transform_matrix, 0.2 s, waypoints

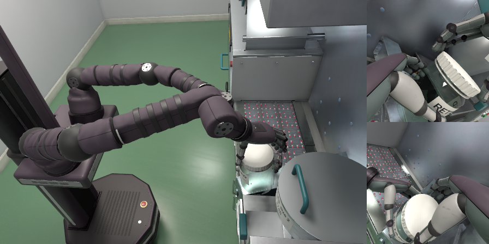R 817 -232 1190, 12 1 -99, 87 47 11, 111, tips 13 -21 139, 22 105 141, 5 106 141, -13 105 136, -28 107 120. L 826 -228 1112, -1 -98 -20, -99 3 -12, 99, tips 14 14 140, 21 -99 141, 4 -100 141, -12 -99 136, -27 -99 120. Camera 707 -741 1822, -14 70 -70, 99 11 -9
right matrix: -0.471 0.874 0.120 0.817 0.881 0.473 0.015 -0.232 -0.044 0.112 -0.993 1.190; gripper: 0.111; thumb: 0.013 -0.021 0.139; index: 0.022 0.105 0.141; middle: 0.005 0.106 0.141; ring: -0.013 0.105 0.136; little: -0.028 0.107 0.120
left matrix: -0.128 -0.992 -0.005 0.826 -0.199 0.031 -0.980 -0.228 0.972 -0.125 -0.201 1.112; gripper: 0.099; thumb: 0.014 0.014 0.140; index: 0.021 -0.099 0.141; middle: 0.004 -0.100 0.141; ring: -0.012 -0.099 0.136; little: -0.027 -0.099 0.120

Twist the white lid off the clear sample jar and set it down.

right matrix: 0.251 0.960 0.126 0.817 0.966 -0.256 0.026 -0.233 0.057 0.115 -0.992 1.189; gripper: 0.112; thumb: 0.016 -0.022 0.138; index: 0.021 0.105 0.141; little: -0.027 0.108 0.120
left matrix: -0.123 -0.992 -0.008 0.826 -0.196 0.032 -0.980 -0.228 0.973 -0.119 -0.198 1.112; gripper: 0.084; thumb: 0.013 -0.018 0.144; index: 0.020 -0.079 0.141; middle: 0.004 -0.089 0.140; ring: -0.013 -0.095 0.137; little: -0.027 -0.099 0.121
